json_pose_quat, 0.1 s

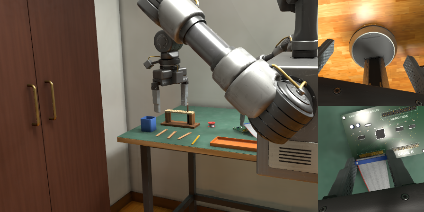R 371 -755 46, 13 -11 -98, -65 -76 0, 47. L 454 -46 288, 0 0 -100, -37 -93 0, 110. Camera -42 1032 556, 44 -87 -22, -90 -44 -4
{"right": {"position": [0.371, -0.755, 0.046], "rotation": [0.030, 0.934, -0.347, 0.083], "gripper": 0.047}, "left": {"position": [0.454, -0.046, 0.288], "rotation": [0.000, 0.982, -0.190, 0.000], "gripper": 0.110}}

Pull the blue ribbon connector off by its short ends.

{"right": {"gripper": 0.038}, "left": {"position": [0.455, -0.046, 0.288]}}
